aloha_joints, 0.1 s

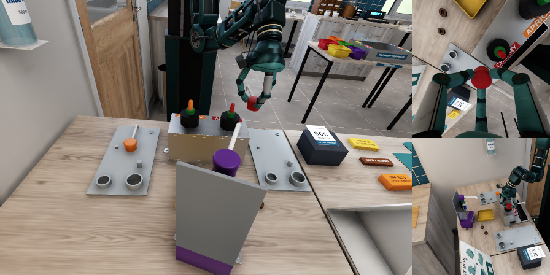R joints -32 4 126 -20 -94 -156, 389 151 229, 1 0 -100, -100 0 -1, 34, tips 0 -24 152, 22 13 152, -23 13 152. Torso joints 802. Base. Camera 898 -80 505, -77 15 -62, 12 99 10
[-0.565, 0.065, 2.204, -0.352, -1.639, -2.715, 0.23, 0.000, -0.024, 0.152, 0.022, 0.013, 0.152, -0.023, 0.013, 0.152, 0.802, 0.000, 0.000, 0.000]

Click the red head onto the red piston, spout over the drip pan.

[-0.450, 0.025, 2.337, -0.289, -1.706, -2.827, 0.13, 0.000, 0.001, 0.139, -0.007, -0.004, 0.134, 0.009, -0.004, 0.132, 0.802, 0.000, 0.000, 0.000]
